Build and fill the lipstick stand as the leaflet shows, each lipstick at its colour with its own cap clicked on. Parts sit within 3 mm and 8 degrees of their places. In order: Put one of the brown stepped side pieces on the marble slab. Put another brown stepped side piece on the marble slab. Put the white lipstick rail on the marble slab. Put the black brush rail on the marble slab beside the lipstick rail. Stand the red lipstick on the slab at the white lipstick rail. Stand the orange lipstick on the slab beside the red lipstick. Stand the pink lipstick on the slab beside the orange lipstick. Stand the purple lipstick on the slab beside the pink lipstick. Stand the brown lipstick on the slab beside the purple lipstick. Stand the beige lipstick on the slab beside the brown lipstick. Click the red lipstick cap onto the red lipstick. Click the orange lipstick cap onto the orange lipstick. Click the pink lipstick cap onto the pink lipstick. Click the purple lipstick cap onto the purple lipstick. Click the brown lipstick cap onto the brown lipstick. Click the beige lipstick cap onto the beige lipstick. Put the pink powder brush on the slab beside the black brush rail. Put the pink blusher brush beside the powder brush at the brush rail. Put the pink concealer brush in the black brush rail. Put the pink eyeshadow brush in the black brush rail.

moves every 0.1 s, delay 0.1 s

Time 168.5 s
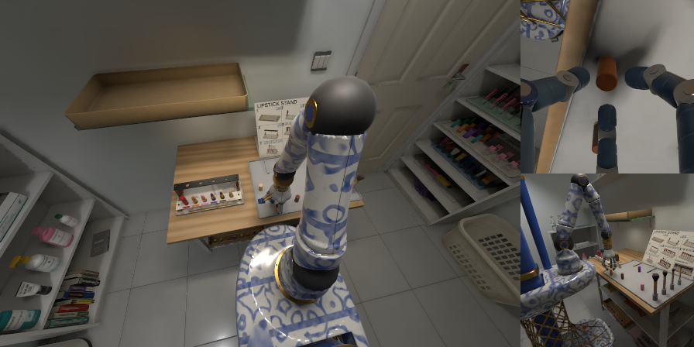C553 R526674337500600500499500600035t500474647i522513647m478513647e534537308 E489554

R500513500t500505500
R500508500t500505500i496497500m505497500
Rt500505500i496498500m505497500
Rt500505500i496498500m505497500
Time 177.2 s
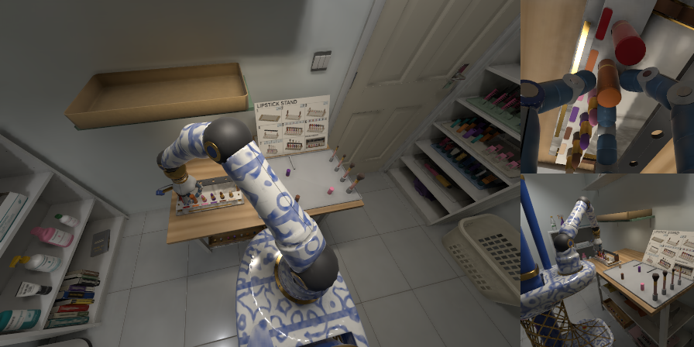C553 R431669345499600501499499600026t500479646i518511646m482510646e490558314 E489554

R502487500i502501500
R512481500t500496500i504502500m496503500
R525479502m497502500
R538485504
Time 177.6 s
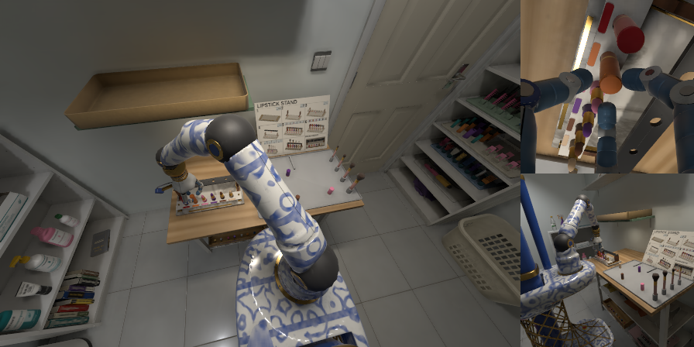C553 R435663345499600501499499600032t500476646i521512646m479512646e495552312 E489554

R547495505
R552499506
R553500506500500499500
R552500505
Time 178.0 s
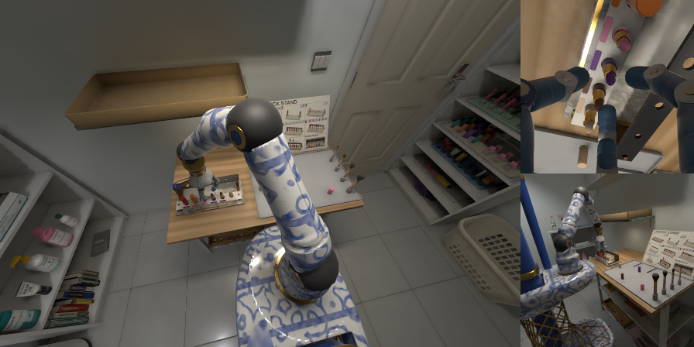C553 R455660347498600501499499600036t500474646i523513646m478513646e507543310 E489554

R552500505
R552500505
R552500506
R552500506
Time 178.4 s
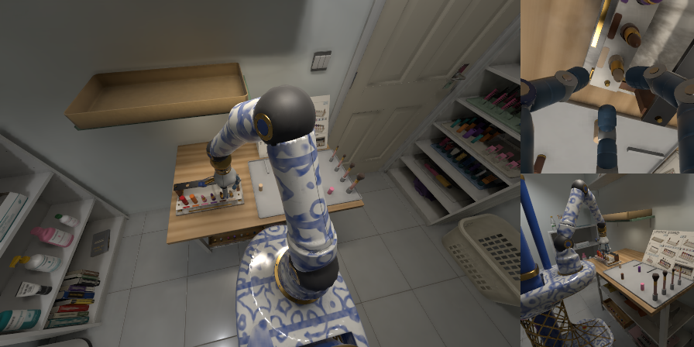C553 R480660349498600501499499600036t500474646i523513646m478513646e519538307 E489554

R552500505
R552500505
R553500506
R553499506
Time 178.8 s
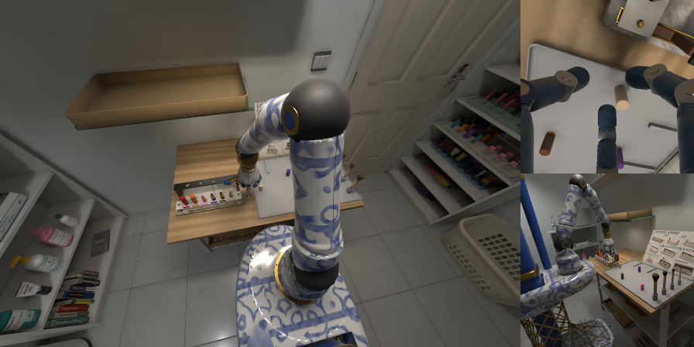C553 R500660350498600501499499600036t500474646i523513646m478513646e529535304 E489554

R553499506499500498500
R553500505
R552500505
R552500505
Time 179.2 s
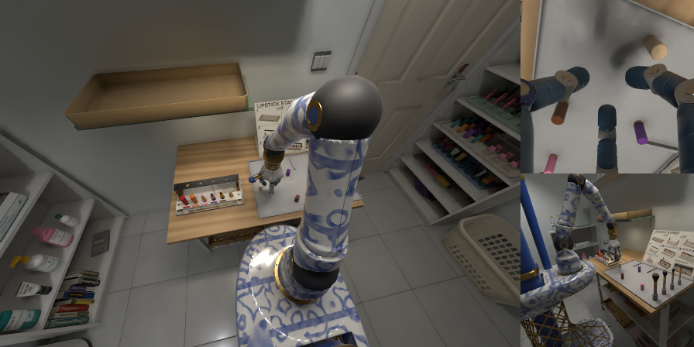C553 R523660352499600500499500600036t500474646i523513646m478513646e537534303 E489554

R552500505
R552500506
R553500506e522503501
R553500505e523504501
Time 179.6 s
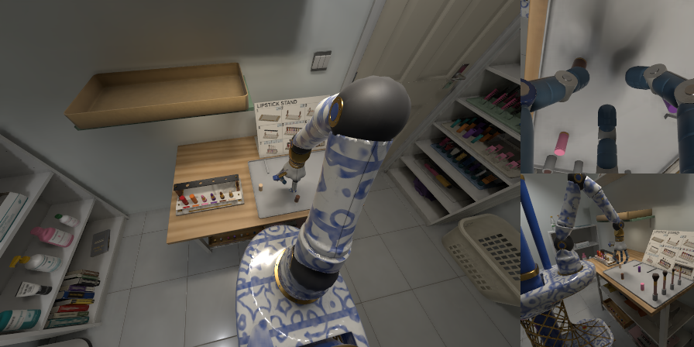C553 R548660355499600500499500600036t500474646i523513646m478513646e546535303 E489554

R553500505e521504502
R552500505e520505503
R552500505e521507504
R552503505e523509506
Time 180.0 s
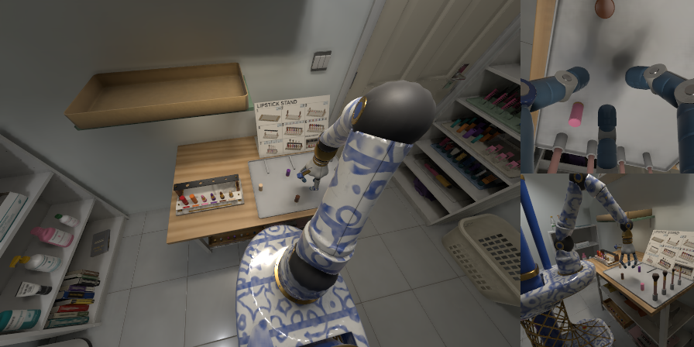C553 R568660357499600500499500600036t500474646i523513646m478513646e556537304 E489554

R551508505500500498500e524512508
R545516504
R536522503
R523523502
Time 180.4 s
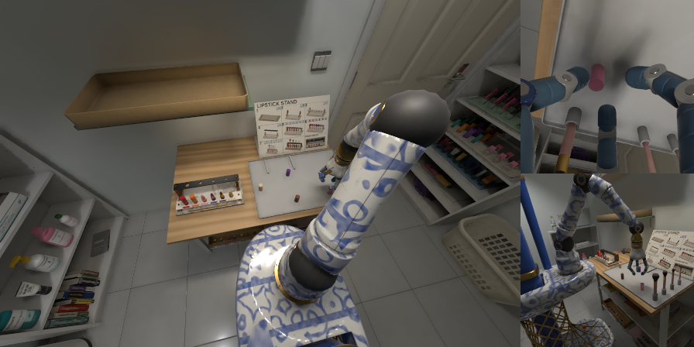C553 R588665358500600499499501600036t500474646i523513646m478513646e567544309 E489554

R511521502
R503514501
R500507500
hold
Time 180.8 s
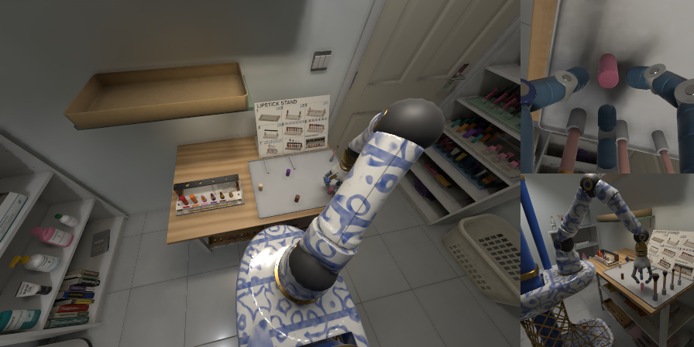C553 R593673359500600499499501600036t500474646i523513646m478513646e570548312 E489554

hold
hold
R500508501t500504500i496498500m504498500
R499515501
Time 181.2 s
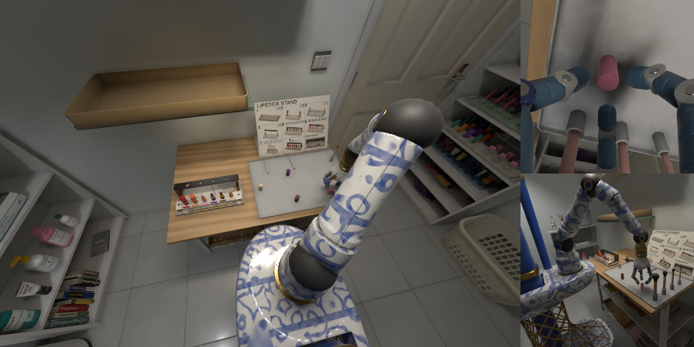C553 R593674359500600499499501600035t500475646i522513646m478513646e571548313 E489554

R500514501i496498500m504498500
R500508500t500504500i496497500m504498500
R500503500i496497500m504498500
Rt500504500i496497500m504498500
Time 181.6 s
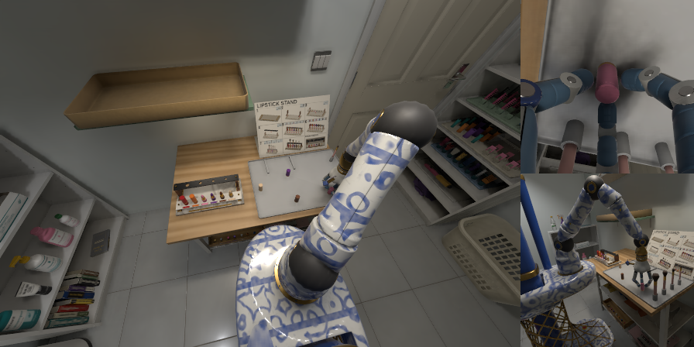C553 R593679359500600499499501600025t500479646i518510647m482510647e572551315 E489554

Rt500504500i496498500m504497500
Rt500504500i496498500m504497500
Rt500504500i495498500m502499500
Rt500503499i494497497m506497497
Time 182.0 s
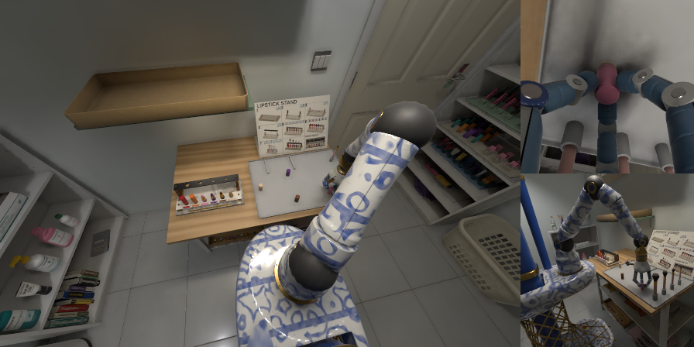C553 R593679359500600500499500600018t500483647i514508647m485509647e572551315 E489554

Rt500510495i486491491m515491491
Rt500517490i478487484m523487484
R500499500t500518490i478487484m524487484
R499492500i478488485
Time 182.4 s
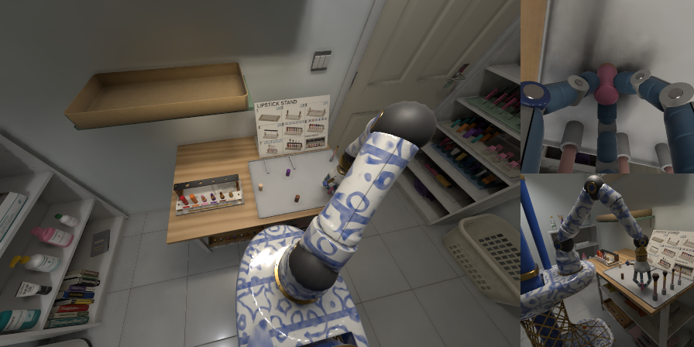C553 R593679359500600499499501600014t500484646i513507646m487508646e572551315 E489554

R498482499m522487485
R492471499
R484464498
R472465498
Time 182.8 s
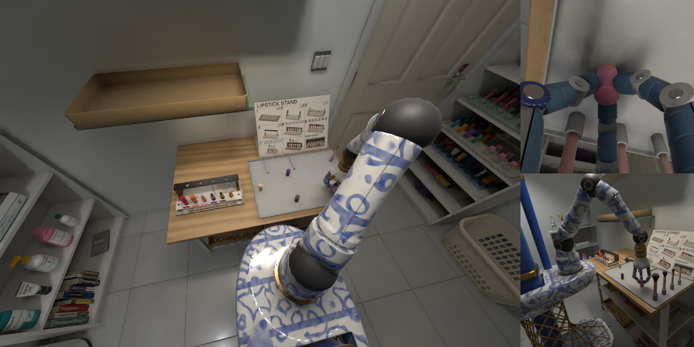C553 R590669359501600500499500600014t500484646i513507646m487508646e566544309 E489554

R461470497
R453478496
R449485495
R448491495
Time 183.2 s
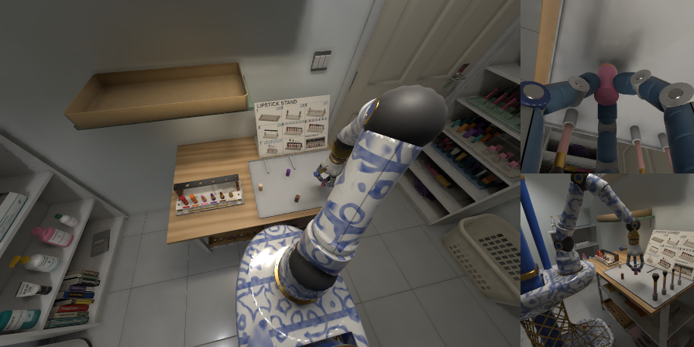C553 R573658357501600500499500600014t500484646i513507646m487508646e554536302 E489554

R448495496500500501500
R447498496
R447499495
R448500495
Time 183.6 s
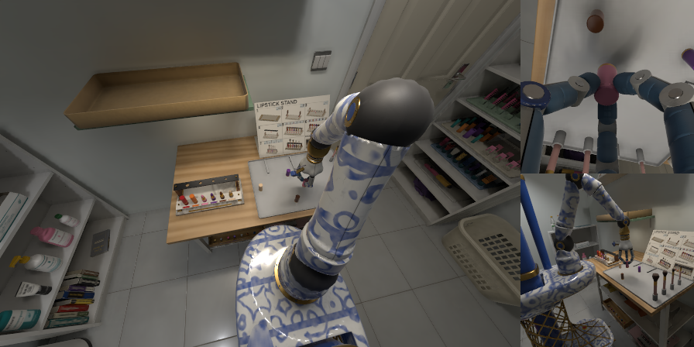C553 R550656355501600500499500600014t500484646i513507646m487508646e545533300 E489554

R447500495
R447500496
R448500495
R448500495
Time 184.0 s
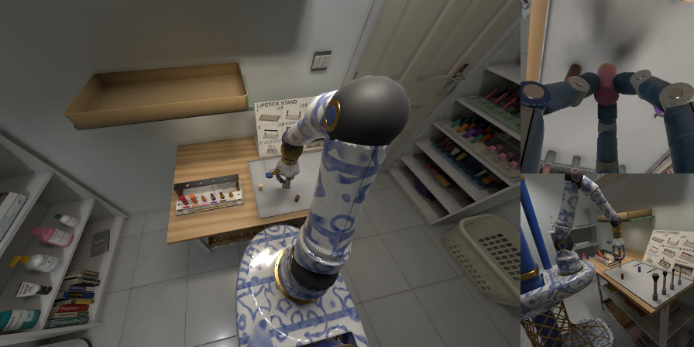C553 R528656354501600500499500600014t500484646i513507646m487508646e537533300 E489554

R448500495
R447500495
R447500495
R447499495
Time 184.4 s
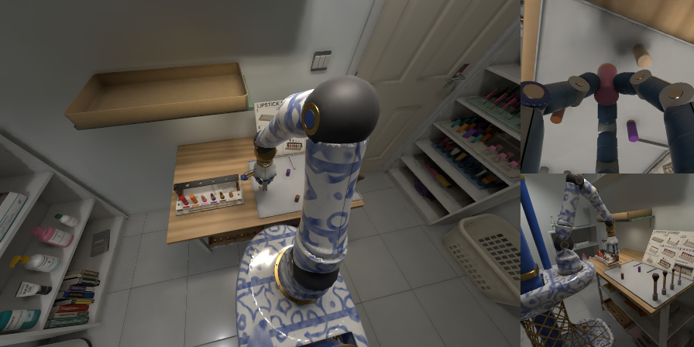C553 R502656351502600500499500600014t500484646i513507646m487508646e529534302 E489554

R447499495e484506510
R448500495500500502500e483507511
R448500495e479509510
R447500495
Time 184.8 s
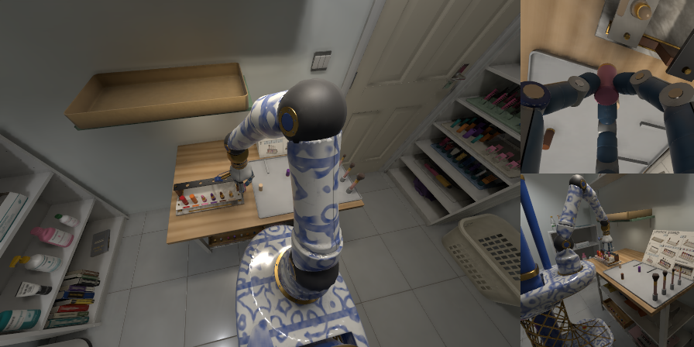C553 R482656350501600500499500600014t500484646i513507646m487508646e520538307 E489554

R448500495
R448499495
R448499495
R452500496
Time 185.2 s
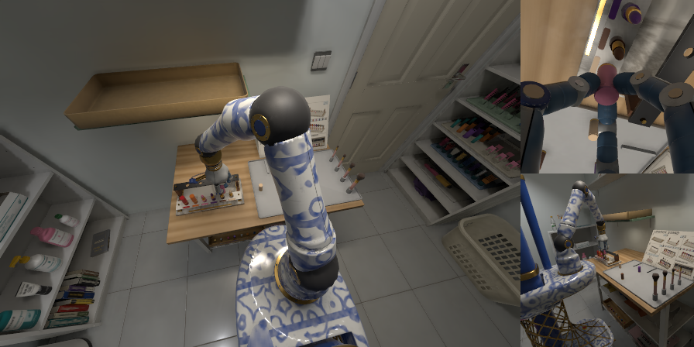C553 R457656348501600500499500600014t500484646i513507646m487508646e509543310 E489554

R458501496
R467503497
R478505498
R490505499
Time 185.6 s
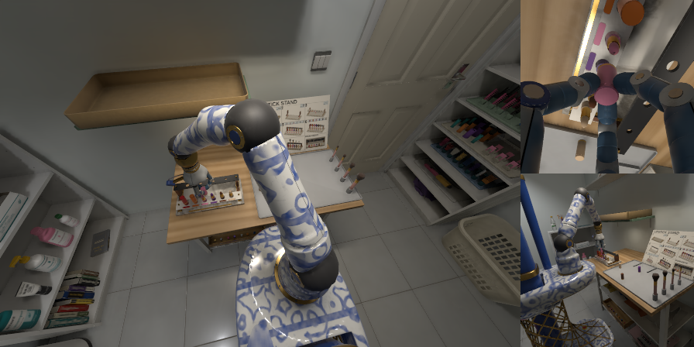C553 R443657347501600500499500600014t500484646i513507646m487508646e500549312 E489554

R497503500
hold
hold
R501500500
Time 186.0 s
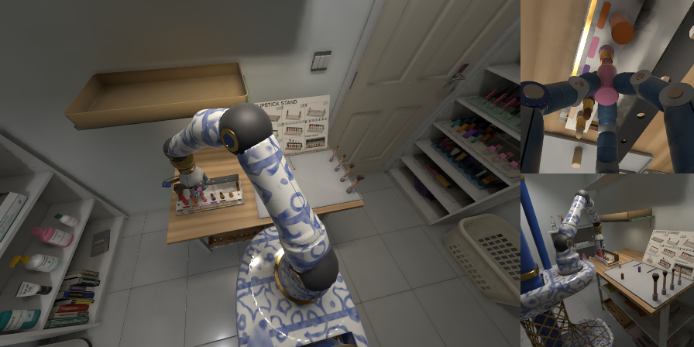C553 R441658347501600501499499600014t500484646i513507646m487508646e499549313 E489554

hold
hold
R499501500499500500500
R499503500498500500500
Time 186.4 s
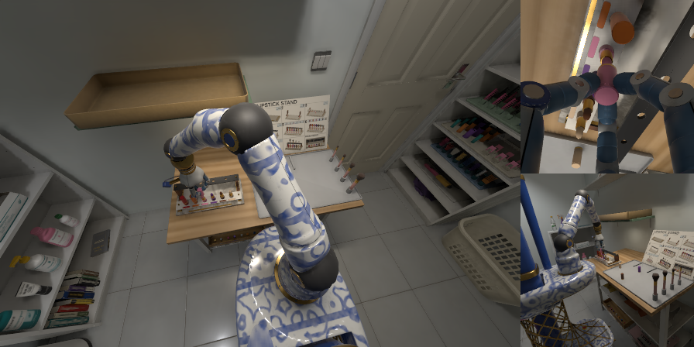C553 R441658347500600500499500600014t500484646i513507646m487508646e499550313 E489554

R499504500
R500504500
R500505499
R500505500
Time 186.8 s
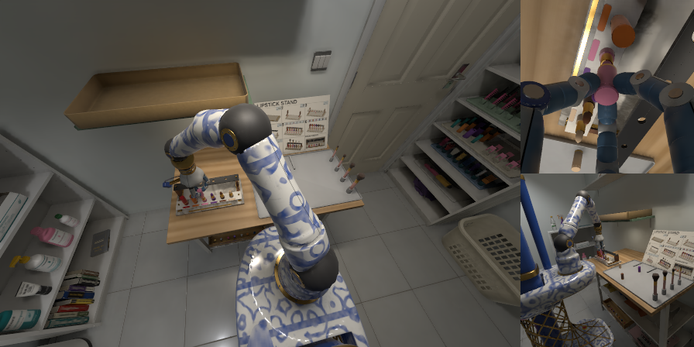C553 R441660347500600499499501600014t500484646i513507646m487508646e498551314 E489554

R500505500
R500505500
R500505500
R500505500t500518490i479488486m521486486
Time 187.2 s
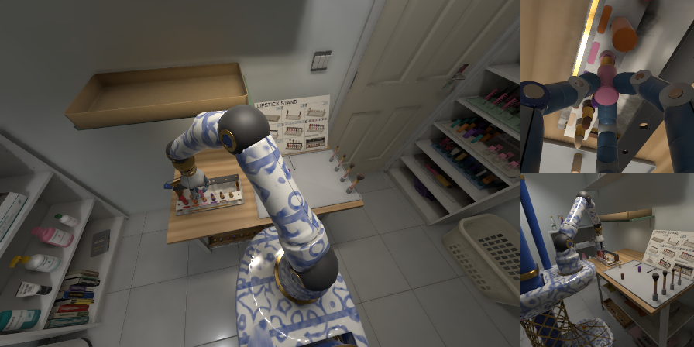C553 R441663347500600499499501600014t500484646i513507646m487508646e498552315 E489554

R500505500
R500505500
R500505500
R501505500
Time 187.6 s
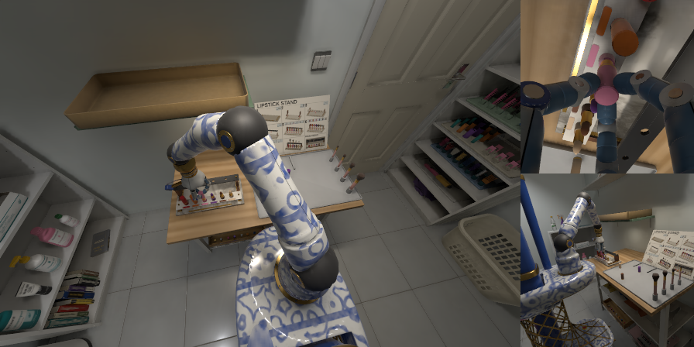C553 R441665347500600499499501600014t500485646i513507646m487507646e497553315 E489554

R501505500
R500505500
R500505500
R500504500
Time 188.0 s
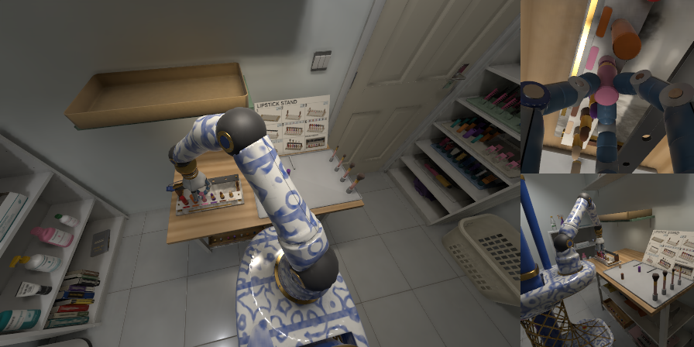C553 R441667347500600499499501600014t500485646i513507646m487507646e496554316 E489554

R500505500
R500505500
R500506499
R500508499
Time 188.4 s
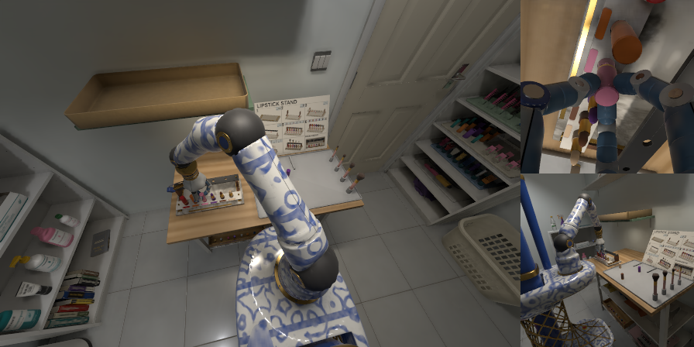C553 R441668347500600499499501600014t500485645i513507646m487507646e495555316 E489554

R500509500
R500500500
Rt500516491i478487485m523487485
R500501500
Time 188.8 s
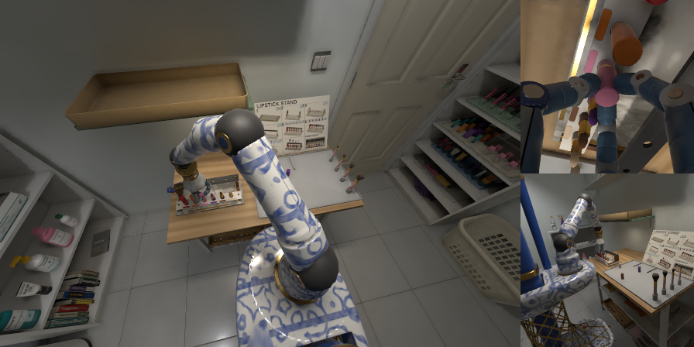C553 R441668347500600499499501600014t500485645i512507646m487507646e496554316 E489554

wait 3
Rt500510495i486492492m514492492
Rt500502499i497499499m503498499
Rt500499500i501500500m499500500
Rt500499500i501501500m499501500
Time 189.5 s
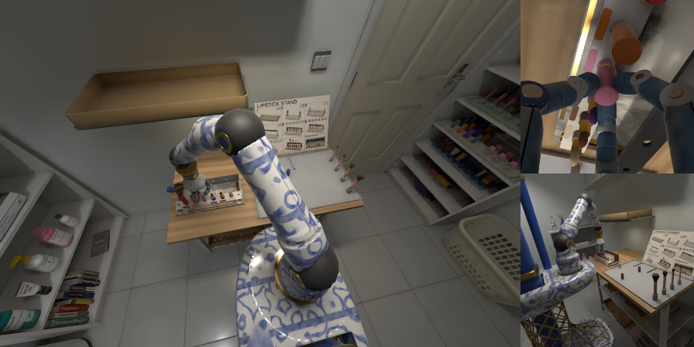C553 R441668347500600499499501600018t500483646i514508646m485508646e496554316 E489554

Rt500498500i501501500m499501500
R501501500t500498500i502501500m498501500
hold
hold
R500497500t500497500i504502500m496502500
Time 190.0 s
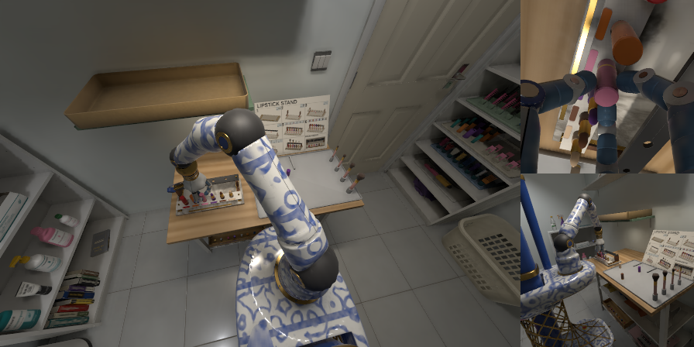C553 R441669347500600499499501600022t500481646i516509646m484509646e496554316 E489554

R500490500i504503500
R505483501t500496500i505503500m496503500
R517478506t500496500i504503500m496503500
R531481512
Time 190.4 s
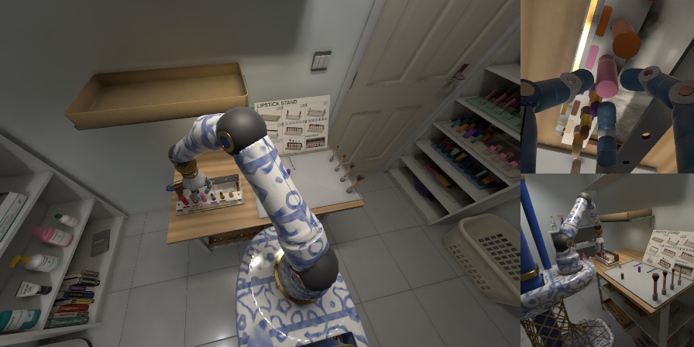C553 R443664347500600499499501600030t500477646i520511646m480511646e500551315 E489554

R542489518
R548497520t500499501
R551500521
R551500521
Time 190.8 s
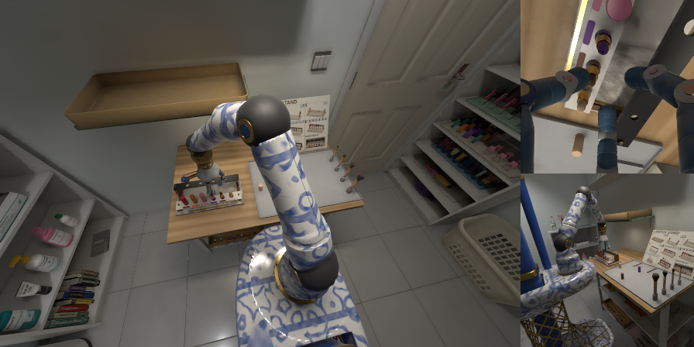C553 R461660354500600499499501600036t500474646i522513646m477513646e511545315 E489554

R551500521
R550499521
R551500521500500499500
R551500521
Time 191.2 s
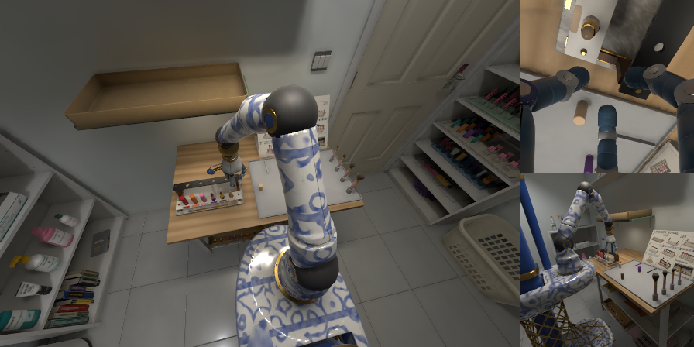C553 R486660364500600499499501600036t500474647i522513646m477513646e522543316 E489554

R551500521
R551500521501500499500
R551500521e525501505
R551500521
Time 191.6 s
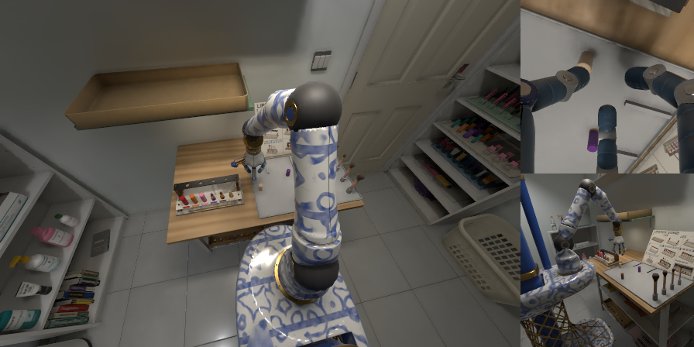C553 R508660373500600499499501600036t500474647i522513646m477513646e533543318 E489554

R551500521
R551502520
R550506520
R547512519
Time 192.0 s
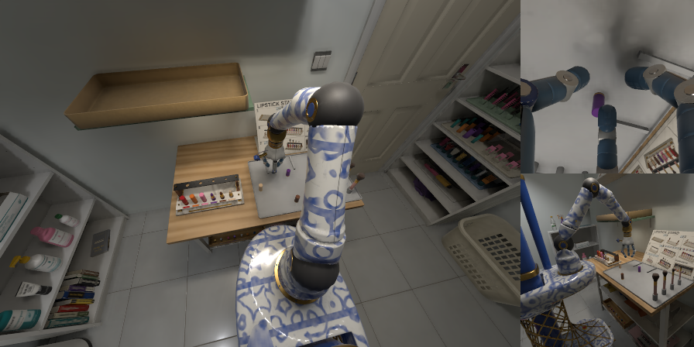C553 R527661381500600499499501600036t500474647i522513646m477513646e542546321 E489554

R540520516
R530524512
R517524507
R507520503
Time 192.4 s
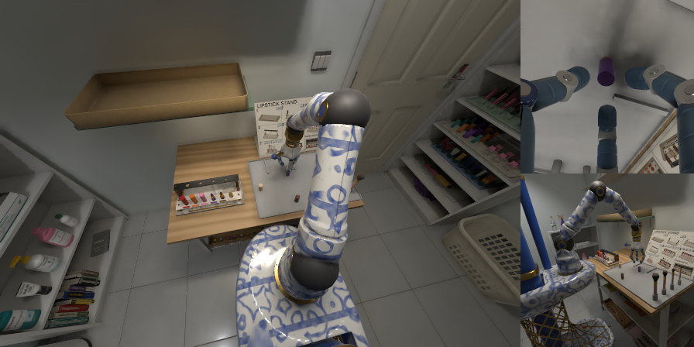C553 R543669387500600499499501600036t500474647i522513646m477513646e549553328 E489554

R502512501
R501505500
hold
hold
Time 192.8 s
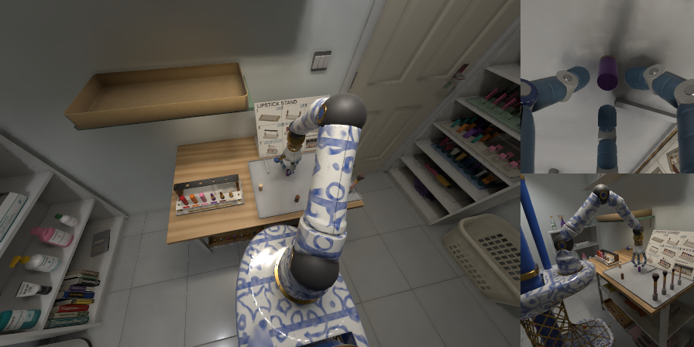C553 R544674387500600499499501600036t500474647i522513646m477513646e549554329 E489554

hold
R499507500t500505500i497498501m503498501
R499514500t500506500
R500514501t500506500i496498500m504498500
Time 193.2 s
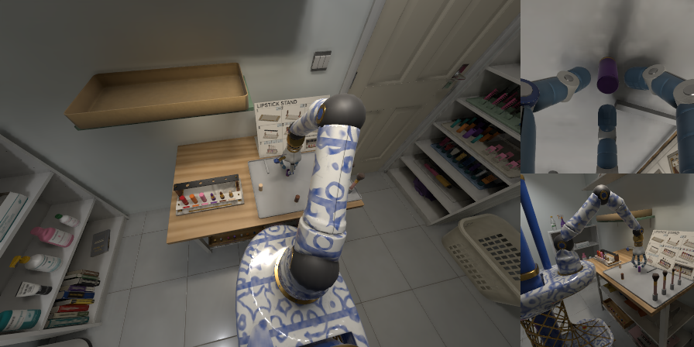C553 R544677387500600499499501600031t500478647i521512647m479512647e549556331 E489554

R500508501t500506500i495497500m505497500
R499504500501500500500t500506500i495497500m506497500
R500501499t500506500i495497500m505497500
Rt500506500i495497500m505497500
